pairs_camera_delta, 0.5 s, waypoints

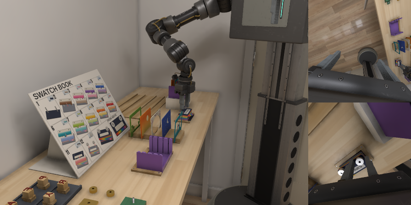R 153 17 1419, 0 95 30, 68 -22 70, 32. L 356 -206 700, 0 95 30, -61 -24 75, 110. Base. Camera 494, 0 -95 -30

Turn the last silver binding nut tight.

R: position x=+0 y=+0 z=+0 rotation rx=+0.0 ry=-29.0 rz=-9.1 grip=-2 | L: position x=+0 y=+0 z=+0 | base forward=+0 left=+0 turn_left=+0.0
